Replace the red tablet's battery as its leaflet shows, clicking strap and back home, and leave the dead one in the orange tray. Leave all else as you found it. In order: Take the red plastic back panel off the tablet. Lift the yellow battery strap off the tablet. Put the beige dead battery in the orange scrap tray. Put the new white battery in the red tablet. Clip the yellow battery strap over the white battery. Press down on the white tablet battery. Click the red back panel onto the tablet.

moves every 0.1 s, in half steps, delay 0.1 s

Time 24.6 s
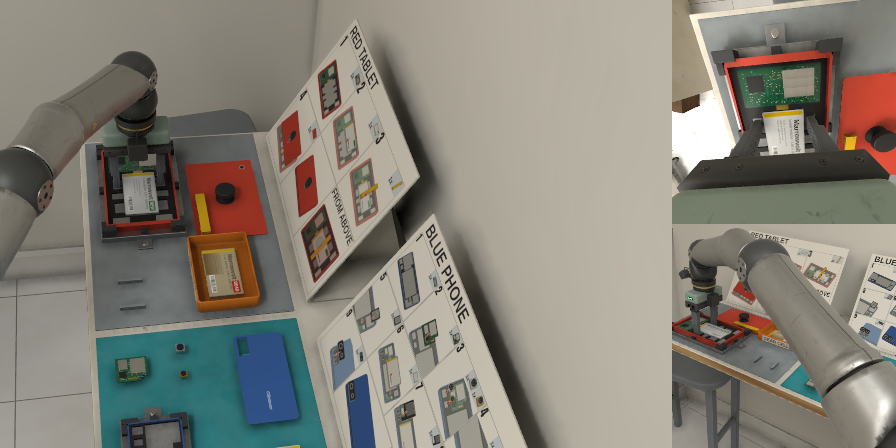C544 R436807581500600500598500520064e409733496

R529456486
R562470469
R589490456500500500466
R599498451
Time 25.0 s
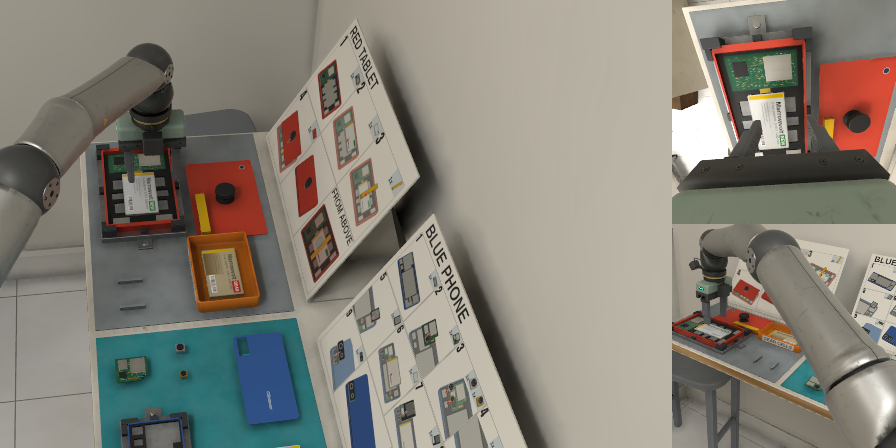C544 R449800575500600500598500520046e415728492

R591502455500498500500
R574508464
R551512476
R524506489
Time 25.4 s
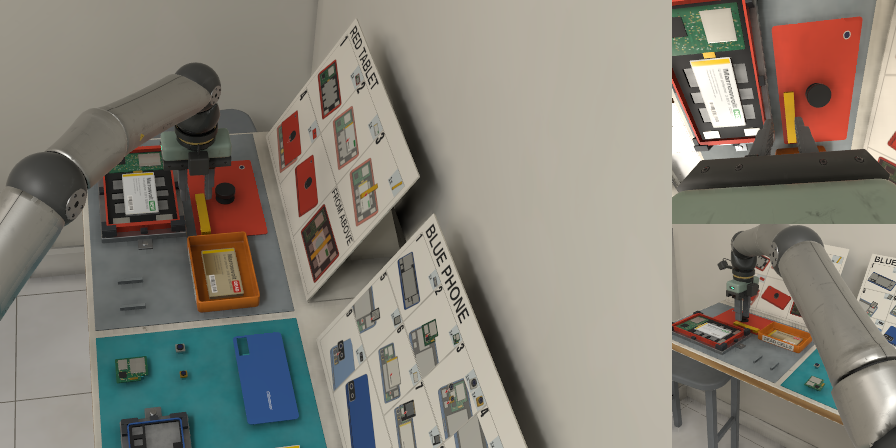C544 R465801567499600500598500521030e423727488

hold
hold
hold
R500516500
R500532500
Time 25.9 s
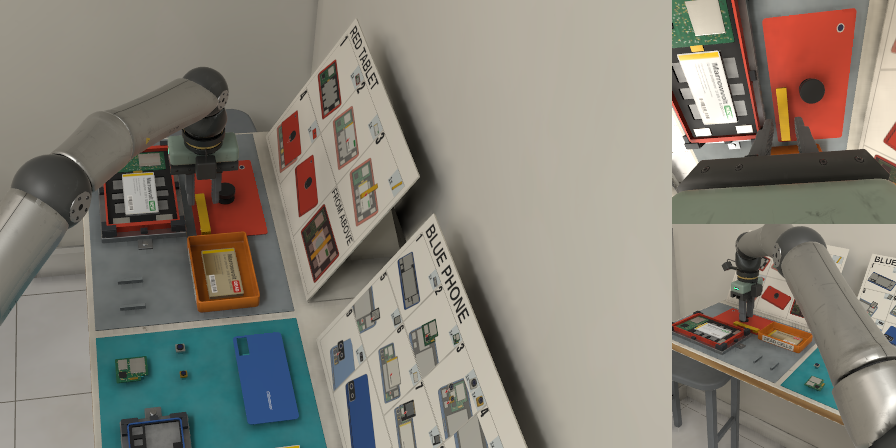C544 R466802567500600500598500521030e424728488

R498536499
R498526499
R500514500
hold
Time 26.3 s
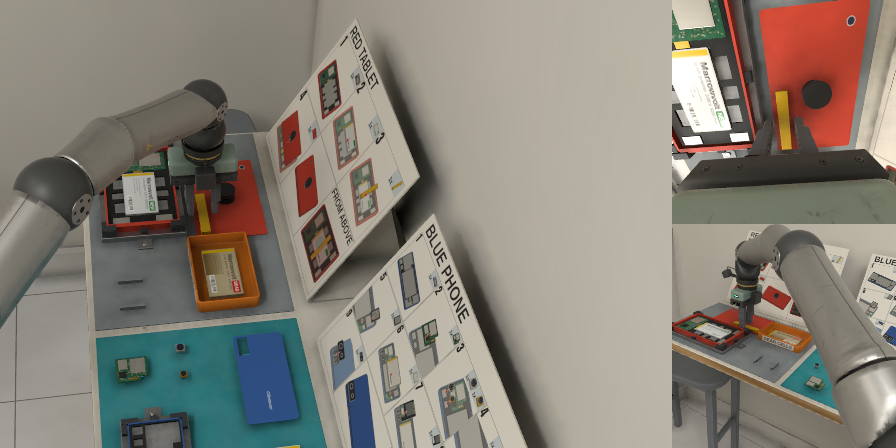C544 R465808567500600500598500521030e424729489

hold
R500500500500500500470
hold
hold
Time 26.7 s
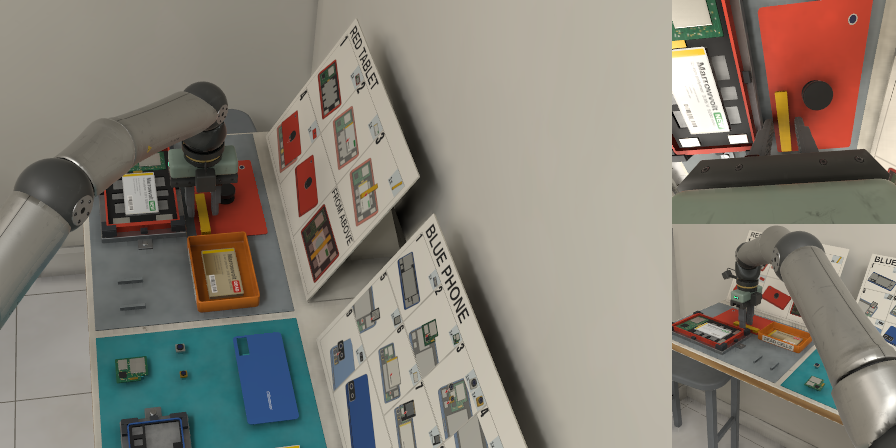C544 R465809567500600500598500521015e424730489

hold
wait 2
R500478500500504500500
R496456501500510500500
R482448505500536500500
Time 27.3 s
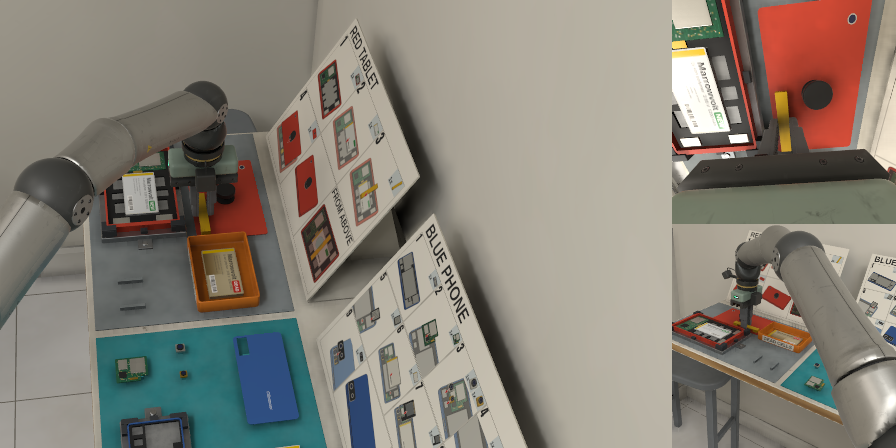C544 R465805567500600500598500518015e423728488

R466456508500562500500
R457474510498574499500
R455490511498578499500
R456500514500578500500
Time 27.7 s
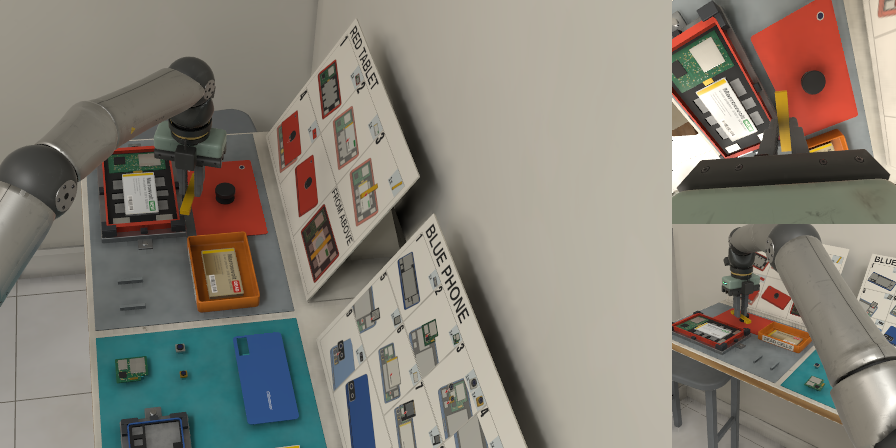C544 R458798569500600500596500472015e416724489

R457500512500576500500
R457500510500576500500
R455500511502578501500
R450504514502578501500
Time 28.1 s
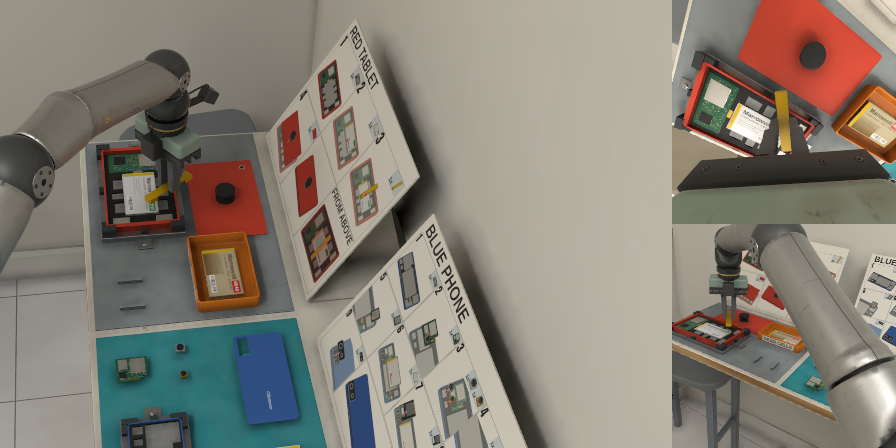C544 R448798571500600500564499423015e409722491

R448508513500572500500
R459522510500552500500
R473530506500528500500
R489524503499512502500
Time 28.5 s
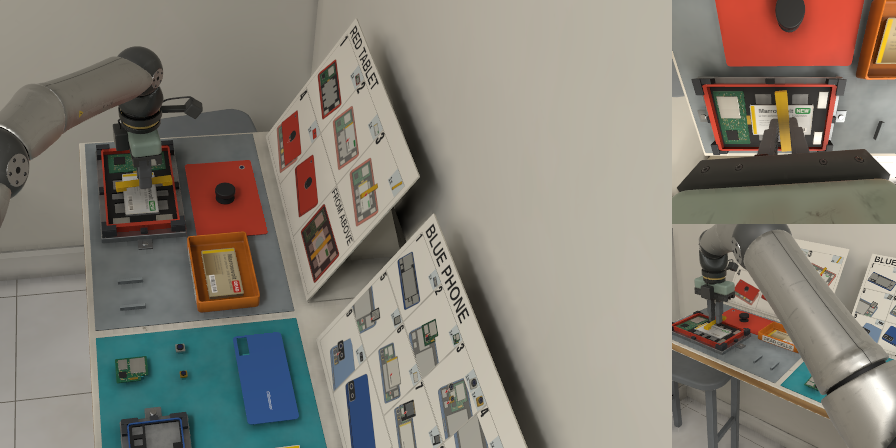C544 R439800574501600500526500403015e403722493

R495508503
hold
hold
R500506500
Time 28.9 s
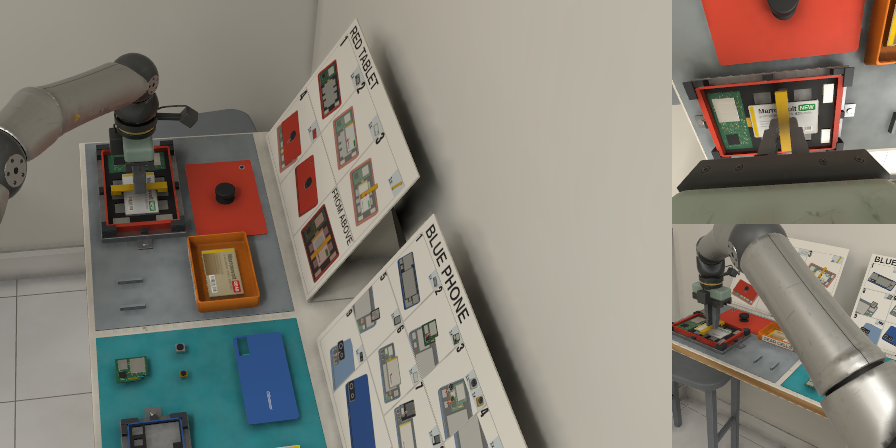C544 R438803574500600500520500402015e402723494

R501512498
R501516498
R500514500
R500514500
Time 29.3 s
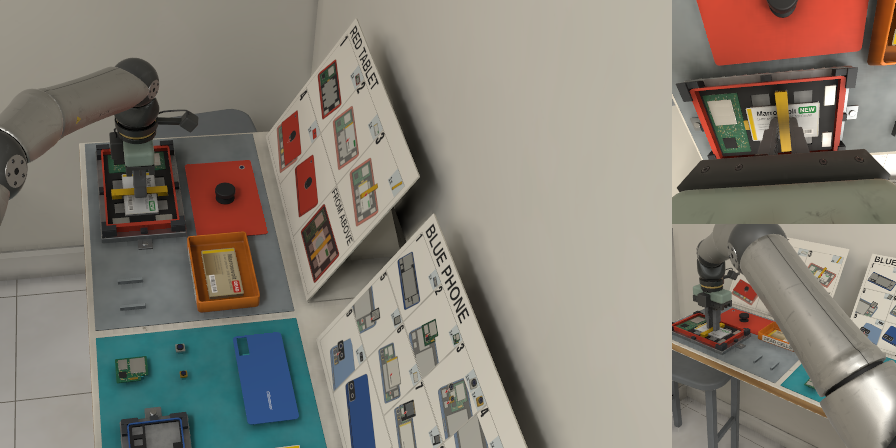C544 R438805574500600500520500402015e403724494

R500520500
R500526500
R500532500
R500532500
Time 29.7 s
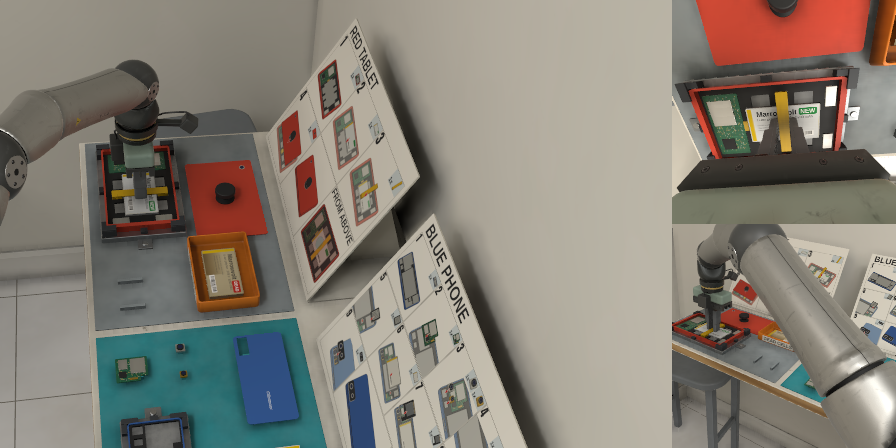C544 R438806574500600501520501402015e403724494

hold
R500516500
R500502500
R500500500
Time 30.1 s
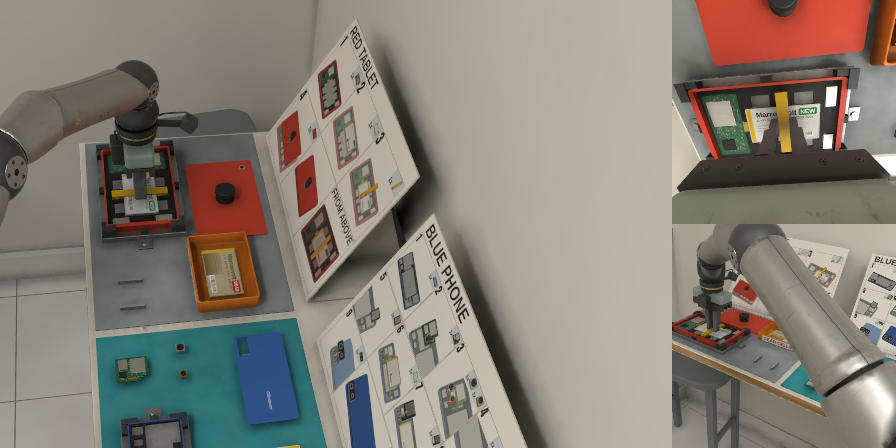C544 R438806574500600500520500402015e403724494

hold
hold
R500500500500500500513
hold
hold
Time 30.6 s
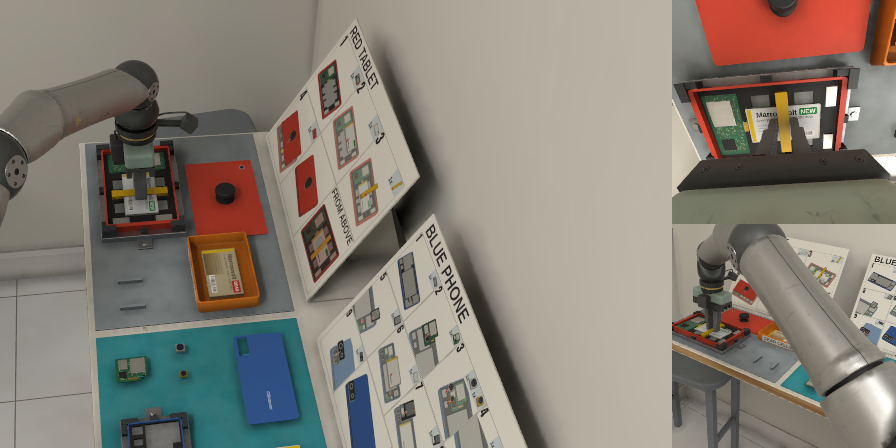C544 R438806574500600500520500402028e402724494

hold
R504486501501498498500
R510462503501490496500
R532454504502476492528
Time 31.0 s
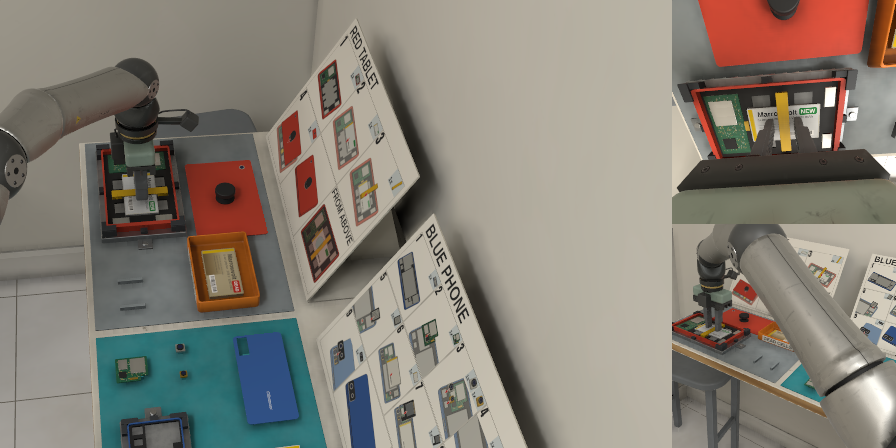C544 R439802574501600501524500403028e402722493

R567468508504458487500
R586484512507444483500
R590494513510438482500
R589498515514436483500
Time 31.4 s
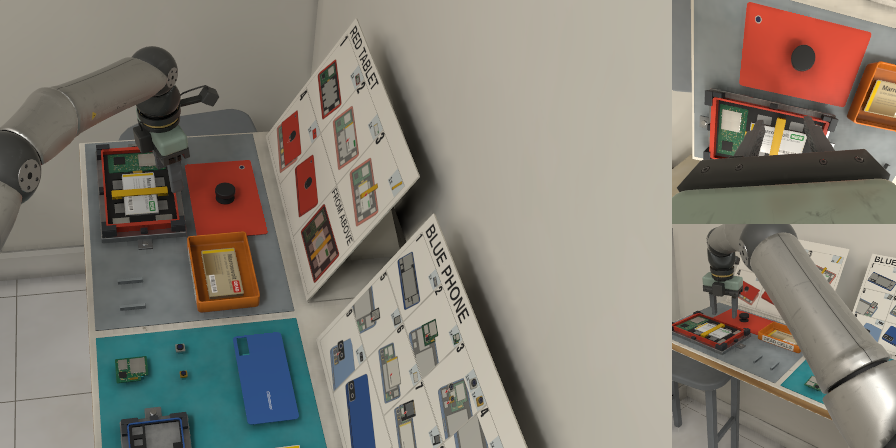C544 R455797576511599508559500419056e409723492

R589500515515438486500
R582506513512448489500
R563514511511462493500
R539516508508476494500
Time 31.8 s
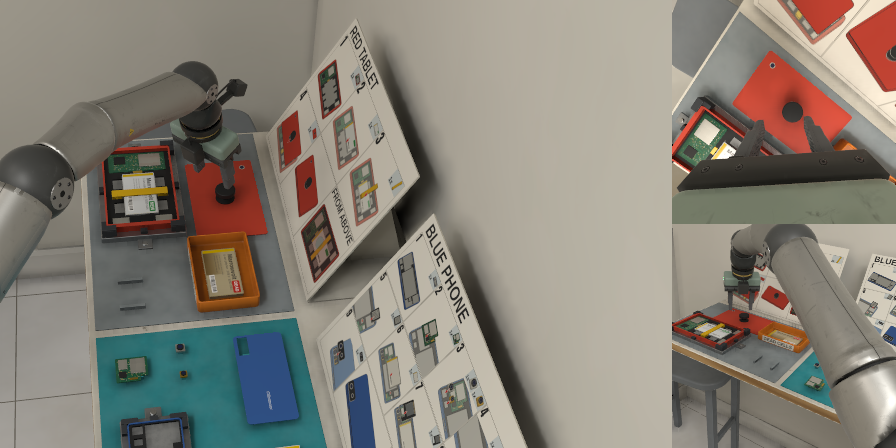C544 R473799579513597522585500448056e420726489

R516508503503490497500
hold
R500500500
hold
R500510500
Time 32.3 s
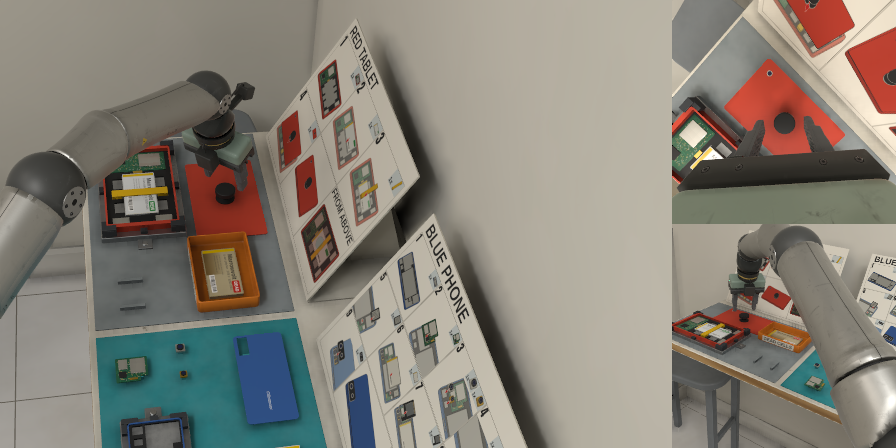C544 R475800579513596524588500452056e422727489

R500532500
R499542502
R499538502
R498528499
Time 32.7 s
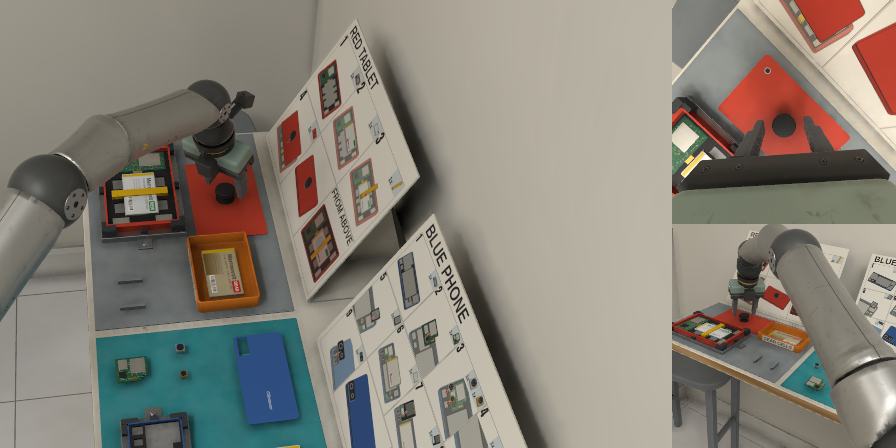C544 R475806580513596524588500452056e422730490

hold
R500502500
hold
R500500500500500500460
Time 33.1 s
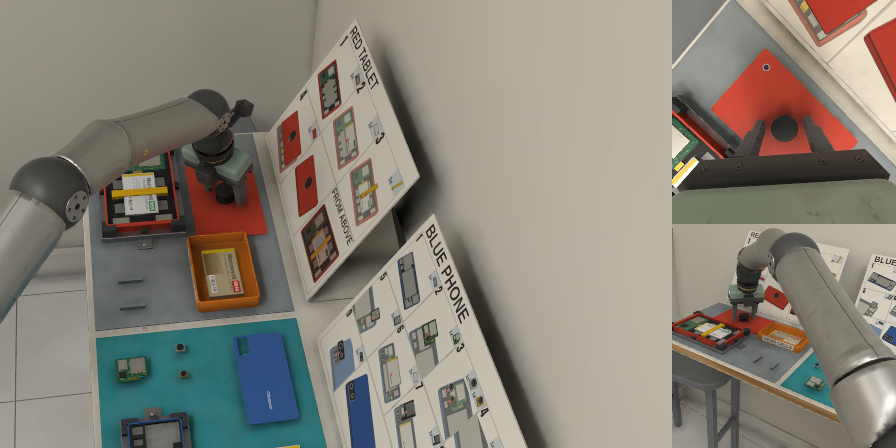C544 R475809580513596524588500452056e422730490

R500500500500500500460
R500500500500500500462
hold
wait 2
R500480500
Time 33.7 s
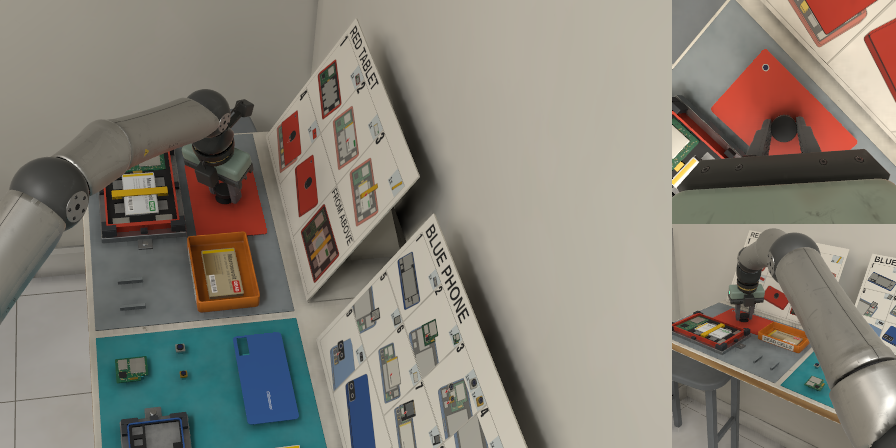C544 R475809580513596524588500452034e422730490

R498456499
R485438500
R465438498
R435458499
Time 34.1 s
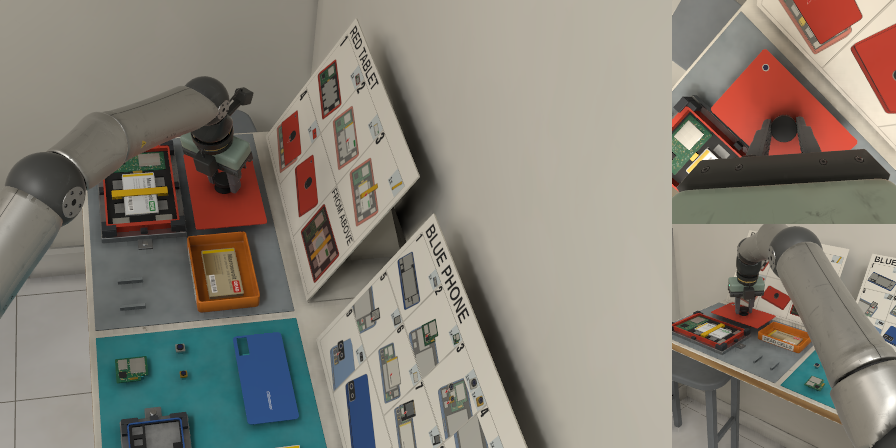C544 R472799580513596524588500452034e419723488

R412484500
R402498499500502500500
R401498496
R405502496
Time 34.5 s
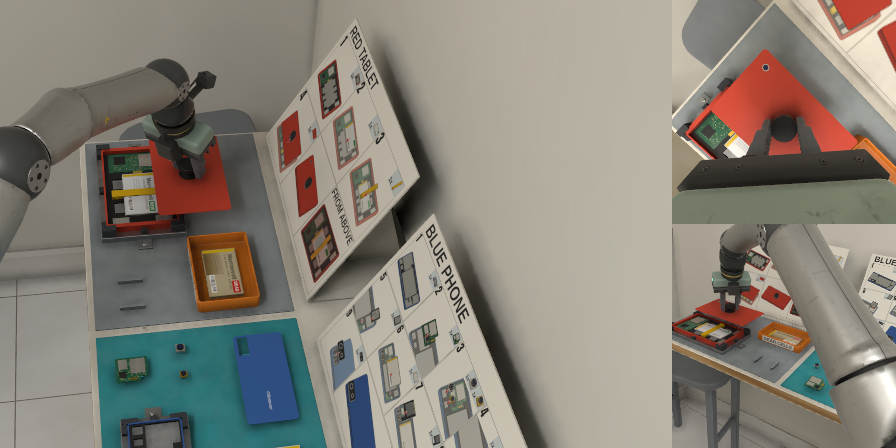C544 R453796579514596524587500451034e407712486

R415510499
R444520499
R471528499
R490522499
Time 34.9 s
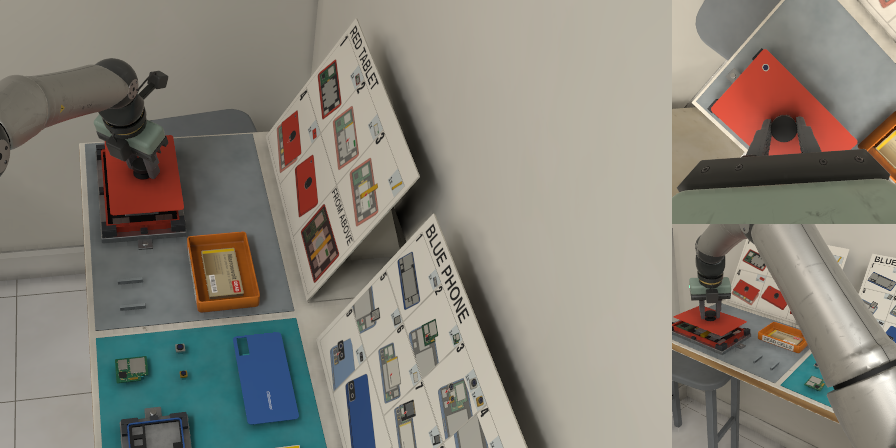C544 R438799579514596524587500451034e400710486

hold
hold
hold
R500506500
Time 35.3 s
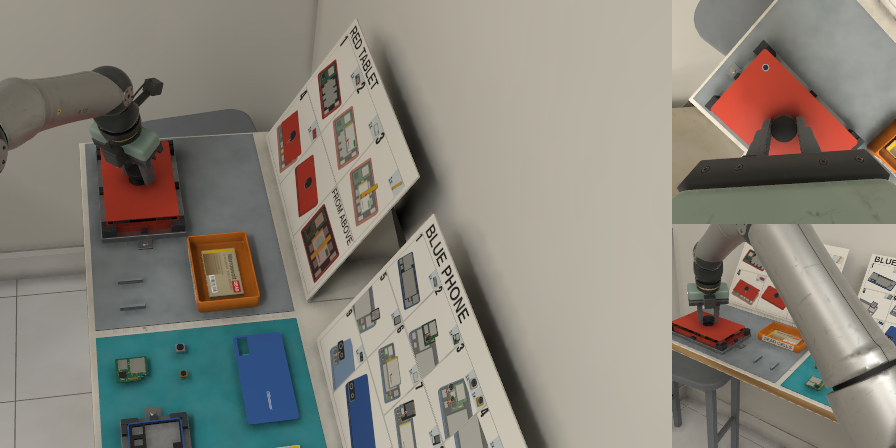C544 R437801579514596524587500451034e400710486

R502512501
R501514503
R500514500
R500516500
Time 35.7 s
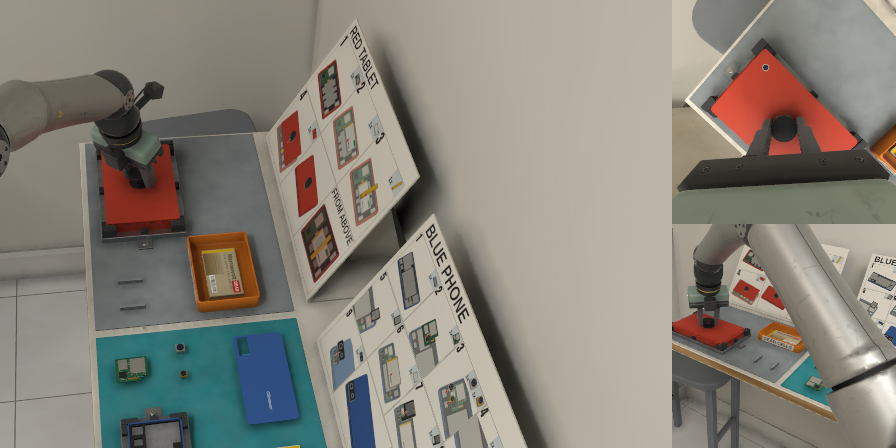C544 R437803579514596524587500451034e400711487

R500522500
R500530500
R500538500
R500538500
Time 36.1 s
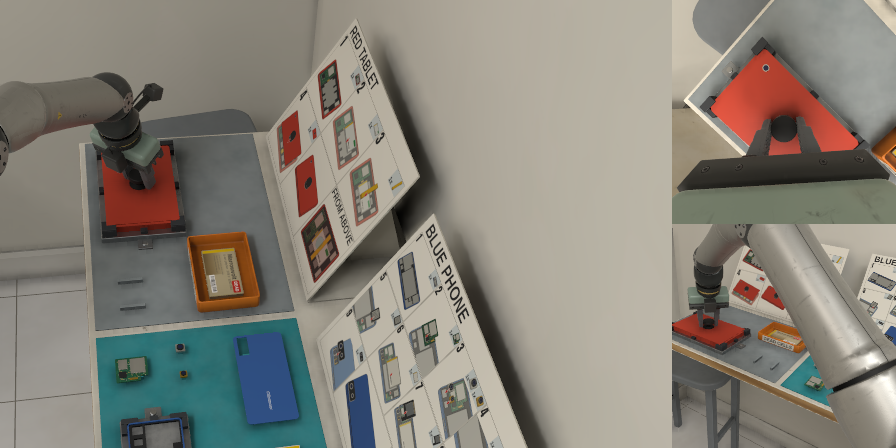C544 R437803579514596526587500451034e400711487

R500536500
R500520500
R500506500
R500502500
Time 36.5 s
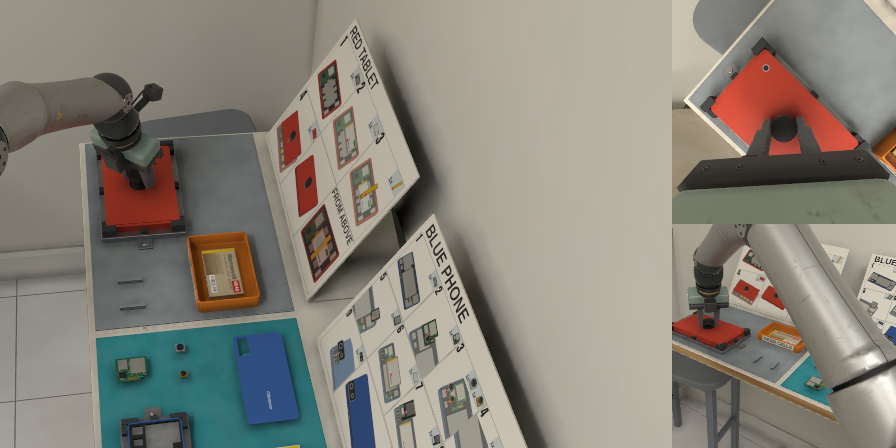C544 R437803579514596525587500451034e400711487

hold
hold
R500502500498500499522
hold
hold
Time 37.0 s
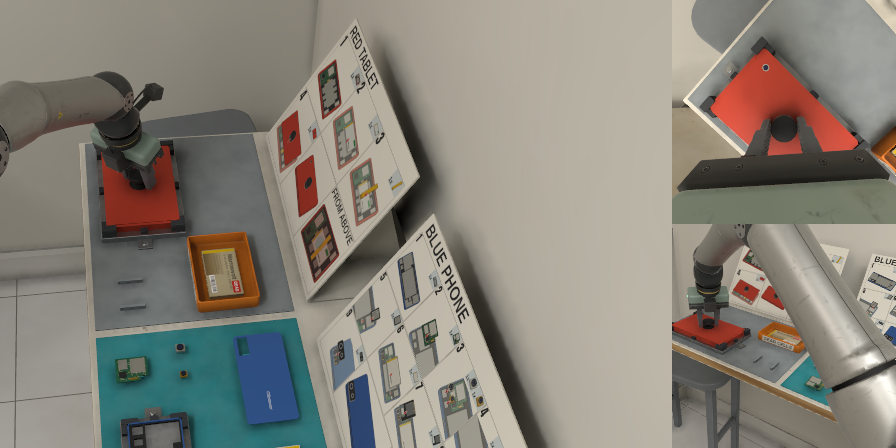C544 R437804579514596524587500451056e400711487

hold
R500486500
R500462500
R497440491502500501540
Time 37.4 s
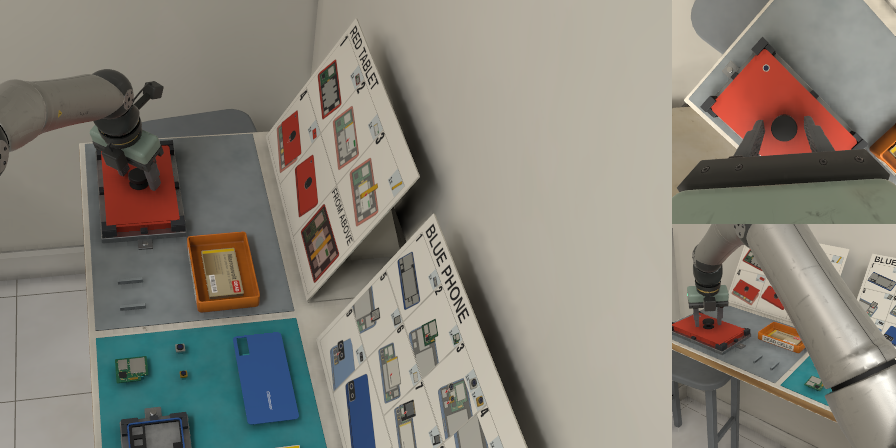C544 R437800579514596524587499451056e399710486

R492426472500500500540
R486428452500500500533
R478446428
R472462414
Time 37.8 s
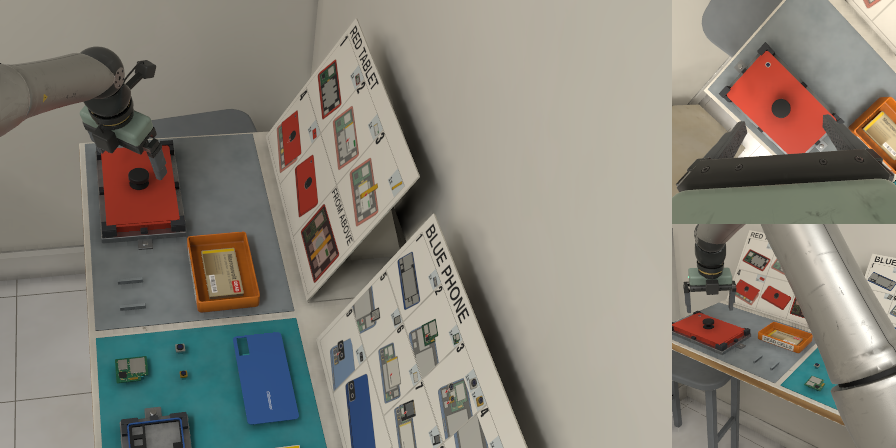C544 R434786569514596525587500451110e396697475

R470468409
R474474416
R480478429
R486486452
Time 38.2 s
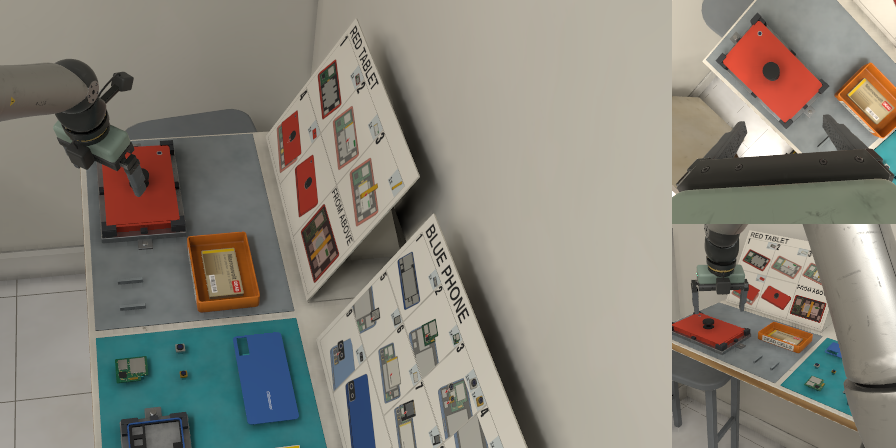C544 R428779551514596525587500451110e391684460

R492494479
hold
hold
hold
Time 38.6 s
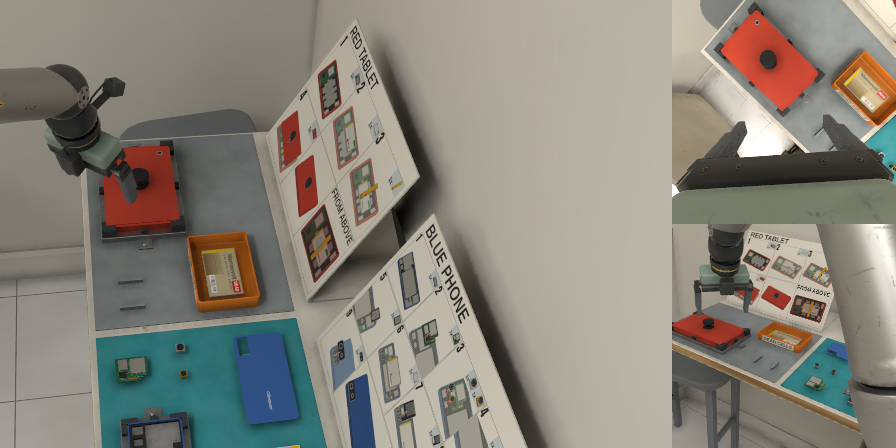C544 R427779548514596524587500451110e391682458

hold
hold
hold
hold
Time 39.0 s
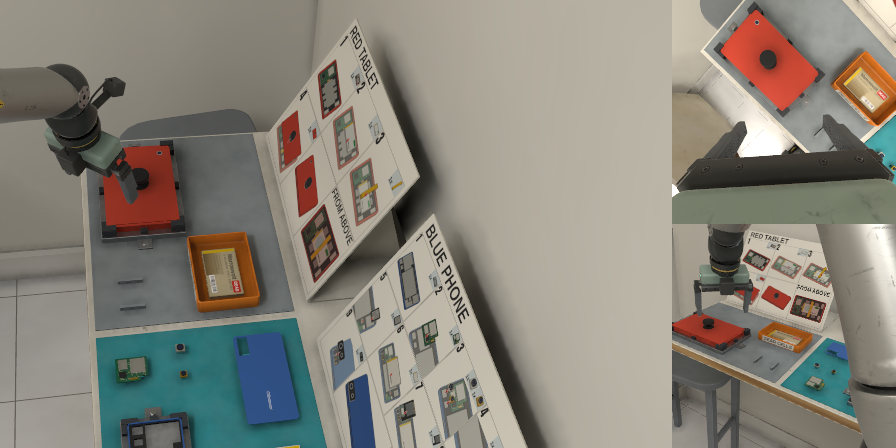C544 R427779548514596524587500451110e391683458

hold
hold
hold
hold
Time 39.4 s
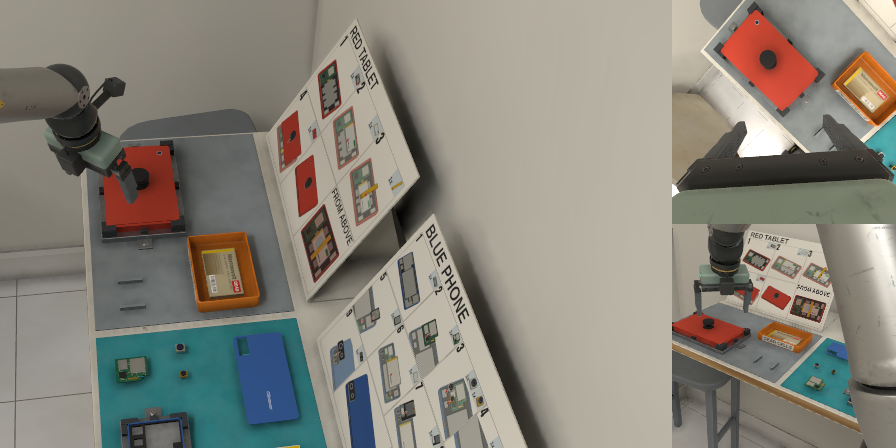C544 R427779548514596524587500451110e391683458

done
